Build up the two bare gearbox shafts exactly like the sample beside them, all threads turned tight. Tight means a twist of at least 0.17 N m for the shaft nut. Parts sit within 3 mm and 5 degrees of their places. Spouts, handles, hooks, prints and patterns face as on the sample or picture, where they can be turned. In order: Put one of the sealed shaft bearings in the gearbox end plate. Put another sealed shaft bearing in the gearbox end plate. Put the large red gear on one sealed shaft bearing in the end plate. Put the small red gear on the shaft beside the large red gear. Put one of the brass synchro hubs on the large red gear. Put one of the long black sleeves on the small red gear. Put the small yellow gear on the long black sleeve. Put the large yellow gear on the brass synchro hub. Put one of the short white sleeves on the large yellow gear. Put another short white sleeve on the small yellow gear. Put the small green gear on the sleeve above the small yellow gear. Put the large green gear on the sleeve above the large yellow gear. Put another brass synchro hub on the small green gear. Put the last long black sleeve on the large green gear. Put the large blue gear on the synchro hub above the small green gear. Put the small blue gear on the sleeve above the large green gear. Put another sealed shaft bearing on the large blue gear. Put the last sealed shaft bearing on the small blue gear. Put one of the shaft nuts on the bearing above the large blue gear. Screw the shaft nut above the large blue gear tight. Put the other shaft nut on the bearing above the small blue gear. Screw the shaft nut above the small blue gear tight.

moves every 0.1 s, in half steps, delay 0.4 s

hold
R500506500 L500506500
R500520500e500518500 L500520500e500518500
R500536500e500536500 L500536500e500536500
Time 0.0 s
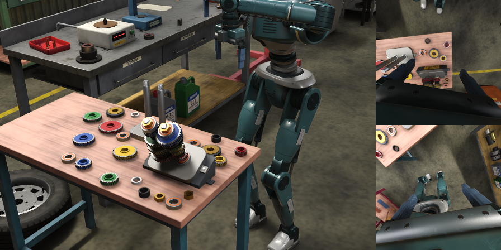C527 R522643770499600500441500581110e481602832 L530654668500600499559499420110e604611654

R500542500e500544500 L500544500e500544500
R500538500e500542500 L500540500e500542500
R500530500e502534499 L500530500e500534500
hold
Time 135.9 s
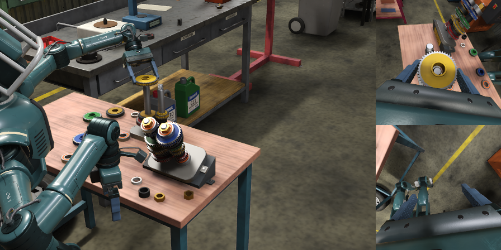C527 R445691510500600500532500405110e411664448 L452685702534570437412500452087e367658701

L498572494
L498580494
L498580494
L498566494
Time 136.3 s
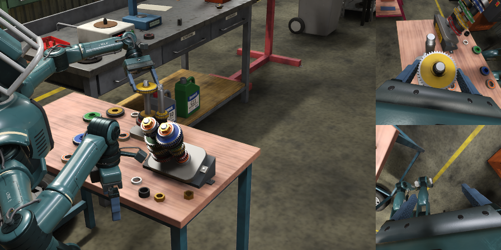C527 R445691510500600500532500405110e411664448 L452694703535570437413500451087e367660701

L498548494
L498528494
L498516494
L498506494
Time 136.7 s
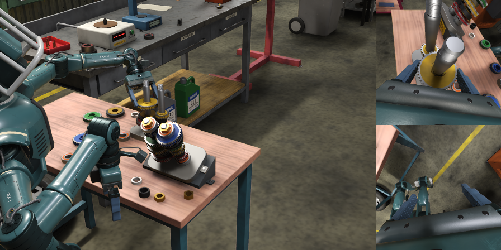C527 R445691510500600500532500405110e411664448 L452711703535570437413500451087e366667702

hold
hold
L498504494501502502510
L498500494501502502509
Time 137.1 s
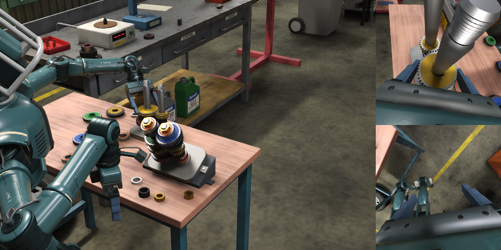C527 R445691510500600500532500405110e411664448 L452717703536569437413500451087e367670702

Le497492500
L497500503
L492498512
L485494525
L473492550500494500500
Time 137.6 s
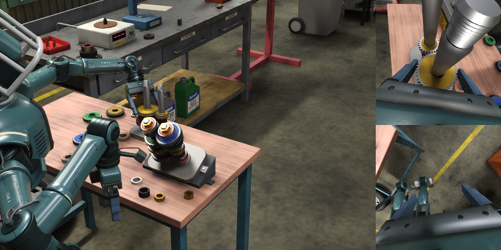C527 R445691510500600500532500405110e411664448 L452717702535570437412500452096e367670702

L464494570500488500500
L462506577500478500500
L467518573500470500500
L470524568500464500500
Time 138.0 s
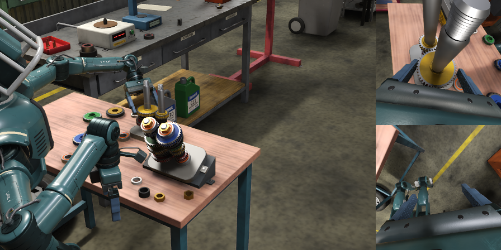C527 R445691510500600500532500405110e411664448 L450716706535570437413500451096e366669702

L472528564500462500460
L473528563500464500460
L474528560500464500460
L475528559500464500466
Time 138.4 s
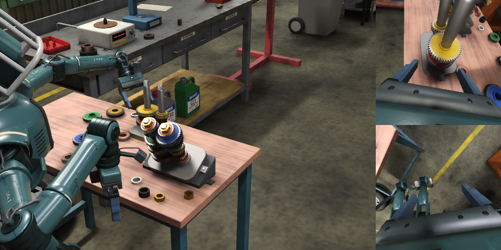C527 R445691510500600500532500405110e411664448 L442718722546569444423500436096e359671703

L474528557503466500500
L479522548501472502500
L485516535500478500500
L490510523500486500500
